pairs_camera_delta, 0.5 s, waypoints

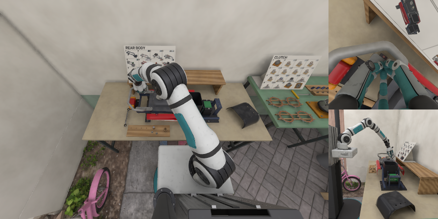R -191 -169 949, 0 19 98, 97 24 -4, 4, tips 0 -8 147, 9 -2 146, 7 9 146, -6 10 144, -9 -4 147. Base. Head 0 57. Camera 906, 0 -54 -84

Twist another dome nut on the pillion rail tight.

position x=+1 y=+0 z=+3 rotation rx=-0.1 ry=+1.7 rz=+8.3 grip=+2 thumb thumb_x=+0 thumb_y=-1 thumb_z=+0 index index_x=+1 index_y=+0 index_z=+0 middle middle_x=+0 middle_y=+1 middle_z=+0 ring ring_x=-1 ring_y=+1 ring_z=+0 little little_x=-2 little_y=+0 little_z=+0 | base forward=+0 left=+0 turn_left=+0.0
